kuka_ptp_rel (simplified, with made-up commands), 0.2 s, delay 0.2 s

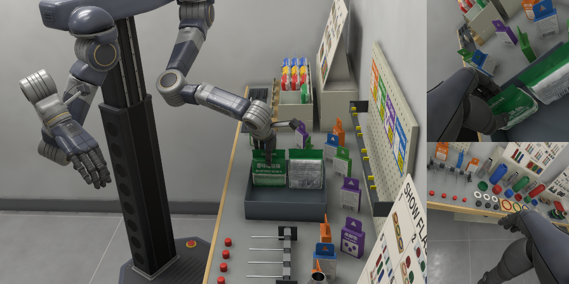R joints 104 37 -41 120 62 -109 -22, 291 -446 1108, 0 -1 -100, 100 0 0, 96, tips 15 -12 123, 21 106 124, 4 106 125, -13 107 122, -28 104 102. L joints -64 57 84 65 -90 -98 116, 433 106 911, 1 0 -100, 47 -89 0, 25, tips 15 -26 124, 21 -66 125, 4 -67 125, -12 -68 122, -28 -70 110. Torso joints 696. Base. Camera 1200 -979 1708, -60 64 -48, 76 64 -9

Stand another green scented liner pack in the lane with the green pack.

L: PTP_REL {A1 0.11, A2 -0.20, A3 0.04, A4 -0.19, A5 0.15, A6 0.19, A7 0.11}
L: GRIP(25.8)
